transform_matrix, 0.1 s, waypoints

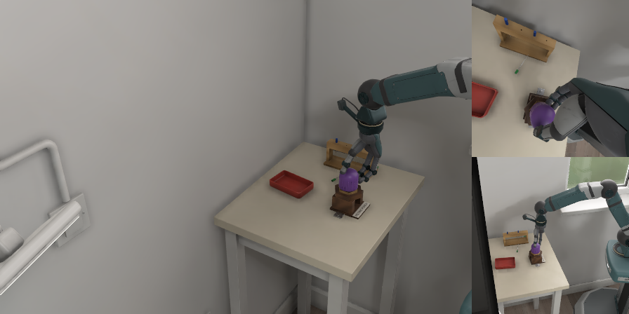R 581 55 106, 9 59 -80, -13 -79 -60, 47, tips 16 12 125, 21 74 125, 4 74 126. Camera -293 991 923, 72 -46 -51, -56 -82 -5
matrix: 0.988 -0.126 0.088 0.581 -0.154 -0.789 0.595 0.055 -0.006 -0.601 -0.799 0.106; gripper: 0.047; thumb: 0.016 0.012 0.125; index: 0.021 0.074 0.125; middle: 0.004 0.074 0.126

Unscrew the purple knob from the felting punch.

matrix: 0.872 0.390 -0.297 0.586 0.490 -0.696 0.524 0.059 -0.002 -0.602 -0.798 0.105; gripper: 0.032; thumb: 0.014 0.018 0.124; index: 0.021 0.069 0.124; middle: 0.004 0.071 0.125
